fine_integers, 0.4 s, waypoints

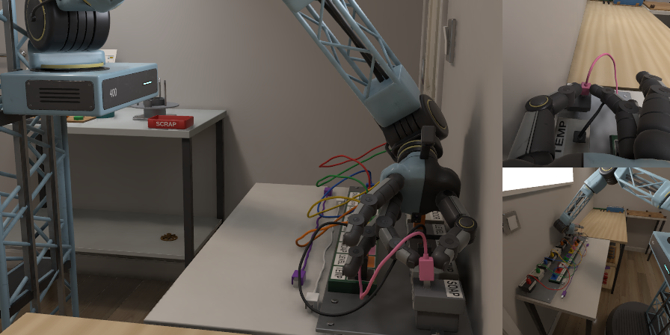R 754 -445 95, 1 -88 -47, -100 -1 0, 12, tips 0 -20 176, 30 95 176, 0 16 178, -30 95 177. Base. Camera 673 -1274 394, -17 96 -22, 98 18 0
75412,-44455,9519,15690,-15506,9497,1231,0,-2004,17567,3034,9514,17572,0,1558,17761,-3034,9489,17651,0,0,0

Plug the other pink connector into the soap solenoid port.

75568,-44541,8979,15698,-15504,9482,0,0,-141,16762,3034,9518,17573,0,-1265,16345,-3034,9394,17645,0,0,-1
